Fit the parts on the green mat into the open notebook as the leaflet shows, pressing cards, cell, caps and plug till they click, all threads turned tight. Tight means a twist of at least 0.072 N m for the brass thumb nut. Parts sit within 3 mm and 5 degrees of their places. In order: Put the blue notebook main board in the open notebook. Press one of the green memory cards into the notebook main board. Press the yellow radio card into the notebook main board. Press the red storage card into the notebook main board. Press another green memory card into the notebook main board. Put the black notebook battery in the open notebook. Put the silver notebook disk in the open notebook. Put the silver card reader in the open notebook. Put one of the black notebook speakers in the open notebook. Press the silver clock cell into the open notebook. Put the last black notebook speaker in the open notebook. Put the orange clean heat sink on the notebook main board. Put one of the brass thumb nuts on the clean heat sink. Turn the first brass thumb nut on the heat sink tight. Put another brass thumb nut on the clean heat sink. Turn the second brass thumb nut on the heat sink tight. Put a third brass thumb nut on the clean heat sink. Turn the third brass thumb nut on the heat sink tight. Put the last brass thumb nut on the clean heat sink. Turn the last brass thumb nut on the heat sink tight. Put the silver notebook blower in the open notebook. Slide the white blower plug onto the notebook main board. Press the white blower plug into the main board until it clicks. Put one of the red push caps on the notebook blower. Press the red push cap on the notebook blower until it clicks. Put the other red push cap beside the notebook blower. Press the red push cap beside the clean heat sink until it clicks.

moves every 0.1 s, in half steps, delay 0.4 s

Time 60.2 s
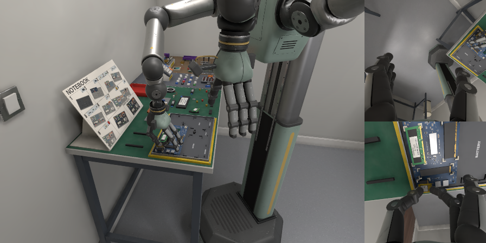C532 R480642440501600503597500476012t500487645i523583643m500517646r477578645e475535503 L527566369500600501466499594126t500576645i523426647m500426647r477426647e595484345

hold
hold
R500498504
hold
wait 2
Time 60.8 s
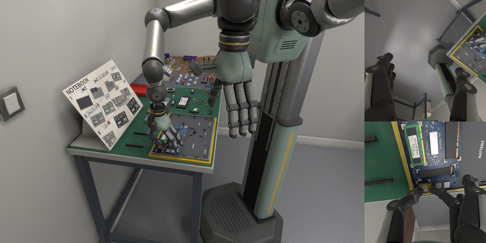C532 R479643440501600503597500476012t500487645i523583643m500517646r477578645e475535503 L527566369500600501466499594126t500576645i523426647m500426647r477426647e595484345

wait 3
R500504504498492500500
R498508504498486502500
R498510504
R500508504
R502508504
